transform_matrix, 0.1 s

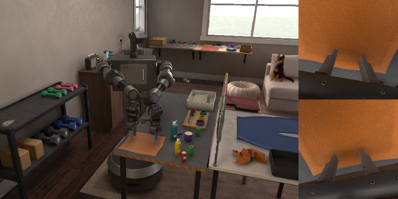R 624 9 38, 0 0 -100, 93 -36 0, 49. L 678 155 37, 0 0 -100, -94 35 0, 50. Base. Camera 2166 81 906, -93 2 -36, 2 100 1
right matrix: 0.357 0.934 0.000 0.624 0.934 -0.357 0.001 0.009 0.001 0.000 -1.000 0.038; gripper: 0.049
left matrix: -0.349 -0.937 0.001 0.678 -0.937 0.349 -0.001 0.155 0.001 -0.001 -1.000 0.037; gripper: 0.050
base: 0.000 0.000 0.000

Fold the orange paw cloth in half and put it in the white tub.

right matrix: 0.357 0.934 0.001 0.624 0.934 -0.357 0.001 0.009 0.001 0.001 -1.000 0.026
left matrix: -0.349 -0.937 0.003 0.678 -0.937 0.349 0.000 0.155 -0.001 -0.003 -1.000 0.026
